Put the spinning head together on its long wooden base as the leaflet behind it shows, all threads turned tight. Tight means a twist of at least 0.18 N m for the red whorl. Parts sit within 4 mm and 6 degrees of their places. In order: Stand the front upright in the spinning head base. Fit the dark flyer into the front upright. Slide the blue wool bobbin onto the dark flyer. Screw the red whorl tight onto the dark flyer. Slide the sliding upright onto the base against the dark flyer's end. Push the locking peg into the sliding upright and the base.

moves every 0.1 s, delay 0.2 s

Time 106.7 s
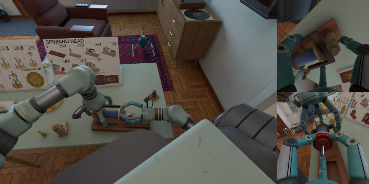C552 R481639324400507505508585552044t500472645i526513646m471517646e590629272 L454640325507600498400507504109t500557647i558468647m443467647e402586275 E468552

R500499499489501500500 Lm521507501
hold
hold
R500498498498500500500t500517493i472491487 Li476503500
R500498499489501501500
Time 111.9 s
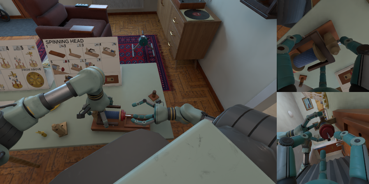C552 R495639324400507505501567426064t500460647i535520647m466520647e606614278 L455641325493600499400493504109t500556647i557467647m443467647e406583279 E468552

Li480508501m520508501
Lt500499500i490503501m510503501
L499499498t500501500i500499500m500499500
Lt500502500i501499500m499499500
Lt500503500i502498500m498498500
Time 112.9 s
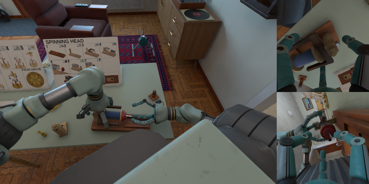C552 R495639323400507505501567426064t500460647i535520647m466520647e606614278 L454641325492600499400492504130t500567647i566462647m434462646e406583279 E468552

Lm501501500
Lt500503500
hold
L500498499t500501500
Rt500501500i499500500m501499500 L500497499
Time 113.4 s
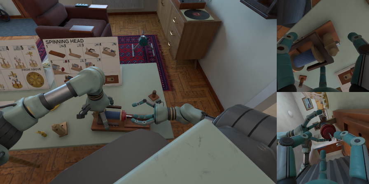C552 R495639323400507505501567426064t500460647i535520647m466520647e606614278 L454641325492600499400492504136t500576647i566462647m434462646e406583279 E468552

R500495496507498498500t500510500i492496500m508495500 L500492499
R500490491517496495500t500512500i490494500m510494500 L500486499
R499484484530493491500t500512500i490494500m510494500 L499477498501500500500
R499480479541491488500t500506500i491495500m505497500 L498470497503500500500m499500500
R494477477548488488500t500505500i496497500m505497500 L489469495508501502500t500501500i501499500
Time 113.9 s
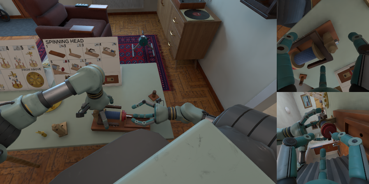C552 R495636321401512503508579439044t500471647i526515647m474515647e608611280 L455637325492600499400492504136t500576647i566462647m434462646e405579280 E468552

R488477478550486490500t500502500i499499500m502499500e508477529 L478473492514502503500e473490485
R478479481550482495500t500507498i493496497m509495497e494492530 L464481489521503505500e460504471
R469481484550479499500t500501500i499500500m501499500e481510527 L453487486527504506500e454517456
R461483487550477502500t500505498i493496497m506496497e469524527 L446490484528505507500e453523445
R456483488550476503500t500498501i502501501m498501501e459530528 L442491483527505508500e455525439
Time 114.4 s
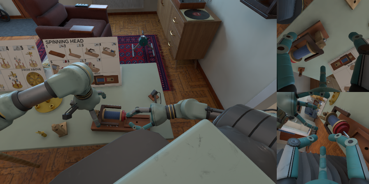C552 R488628312403525494524596513028t500478646i519511645m481511645e610604291 L443626322487596523401486505138t500577647i567461647m433462646e391576271 E468552

R450482490550476505500e450533531 L439490483523504510500e460521438
R445481493550477506500i503502502e440532533 L436490483518502511500e464514437
R439480495551478508500e431530535 L434490483513501512500
R435479497552478509500e424525536 L432489484508500512500
R433478497552478510500 L431489484504498512500
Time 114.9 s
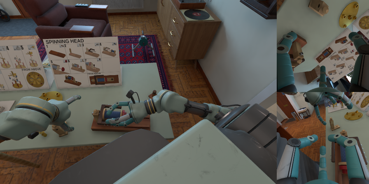C552 R465620309406528481500557582031t500477647i521512647m480512646e588618305 L416622317477581554405470503138t500577647i567461647m433462646e373584244 E468552

R432478497551478510500 L431488484501497512500
R433479498550478510500 L431489484499496511500
R435481499550477509500 L432488484499495511500
R438482500550476508500e424478534 L432488484500495511500
R439483500550476506500e425472531 L433488484502496511500
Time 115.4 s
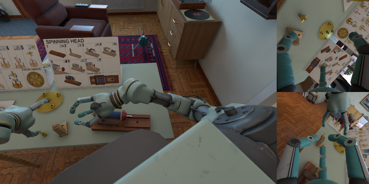C552 R435612308410533473465480592031t500476647i521512647m480512646e553620321 L384618310461574555411454499138t500577647i567461647m433462646e364578223 E468552

R441484501549475505500e427466526 L438490485504497510500
R443485501549475504500 L447491487504498509500
R449487501546474503500 L464493491503498507500
R458491501543472500500 L482496495502499504500
R468495503540471496500
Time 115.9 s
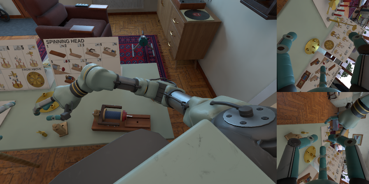C552 R409606309418549470443425534031t500476647i521512647m480512646e521606333 L358614305448565556419442492138t500577647i567461647m433462646e362574207 E468552

R475498503538470493500
R479500502536469491500
R481501501535469490500e451456494
R484503501533468490500
R489506501531466491500
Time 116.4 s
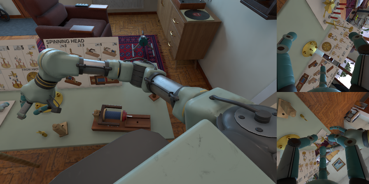C552 R397607310439574472437434460031t500476647i521512647m480512646e499584336 L356614304447564556420441492138t500577647i567461647m433462646e362574206 E468552

R496511502526463490500
R503516503521460489500
R508519504517458488500
R511521503515456488500 L502498500
R512522503514456487500
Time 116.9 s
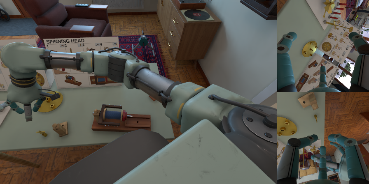C552 R396613311468592477469467411032t500476647i521512647m480512646e484572330 L357613304447564556420441492138t500577647i567461647m433462646e362574206 E468552

R513523502514456487500
R512525501513460488500
R511527500512465490500
R509529499508475493500
R507528499505486496500
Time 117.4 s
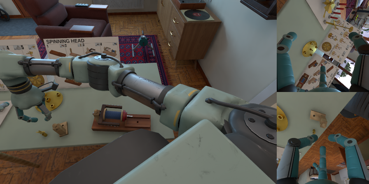C552 R401625313499599486526487404032t500476647i521512647m480512646e473570318 L357613304447564556420441492138t500577647i567461647m433462646e362574206 E468552

R505521498
R503510498
hold
R502499499
hold
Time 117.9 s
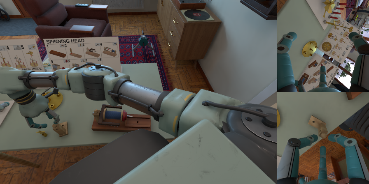C552 R403634313504599490537490408032t500476647i521512647m480512646e471574315 L357613305447564556420441492138t500577647i567461647m433462646e362574206 E468552

hold
hold
R503498500
R504498500 L503498500
R504498500 L504498501
